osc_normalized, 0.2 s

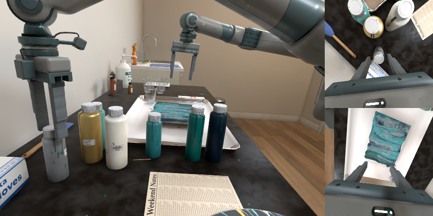R 667 146 197, 5 4 -100, 63 77 6, 86. L 500 768 134, 0 0 -100, -96 -28 0, 64. Camera 36 850 325, 70 -65 -30, -67 -74 5

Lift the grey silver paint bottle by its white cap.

[0.000, 0.000, 0.000, 0.000, 0.000, 0.000, -0.34, 0.000, 0.000, 0.000, 0.000, 0.000, 0.000, 0.63]
